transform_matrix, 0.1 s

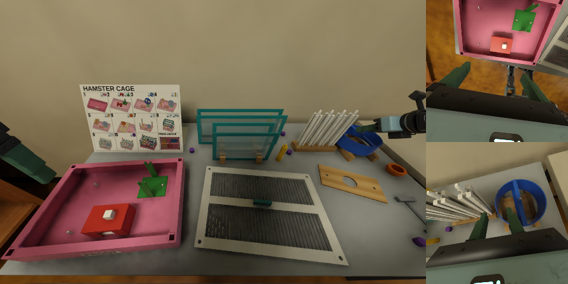R 636 -601 918, 66 1 -76, 1 -100 0, 40. L 330 329 1081, -2 1 -100, -1 -100 -1, 110. Base. Head 0 45. Camera 207 0 1277, 71 0 -71, 0 -100 0
right matrix: 0.756 0.010 0.655 0.636 0.007 -1.000 0.008 -0.601 0.655 -0.002 -0.756 0.918; gripper: 0.040
left matrix: 1.000 -0.007 -0.016 0.330 -0.007 -1.000 0.011 0.329 -0.016 -0.011 -1.000 1.081; gripper: 0.110
base: 0.000 0.000 0.000
head: 0.001 0.787

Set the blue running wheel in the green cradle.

right matrix: 0.720 0.002 0.694 0.648 0.000 -1.000 0.002 -0.647 0.694 -0.002 -0.720 0.914; gripper: 0.041
left matrix: 1.000 -0.007 -0.017 0.330 -0.007 -1.000 0.012 0.329 -0.017 -0.012 -1.000 1.081
head: -0.001 0.787
